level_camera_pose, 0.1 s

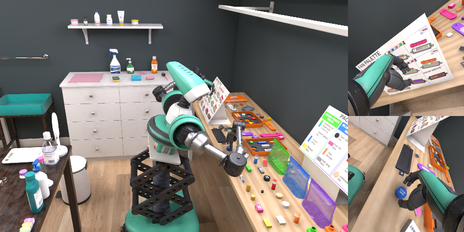R 385 916 1556, -1 100 -1, 4 1 100, 51, tips 15 14 124, 24 80 126, 6 80 126, -10 40 66, -21 40 59. L 286 747 2052, 0 100 0, -97 0 -26, 22, tips 15 -29 125, 24 -65 126, 7 -66 125, -10 -40 66, -21 -39 59. Base. Camera 953, 1 42 91, 100 -2 0
R596729639499600499504501600051t500500500i500500500m500500500r500500500l500500500 L572687763500600500403500474022t500500500i500500500m500500500r500500500l500500500 B500500500

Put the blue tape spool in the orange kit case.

R596733639499600499504501600051l499500500 Ll501500499
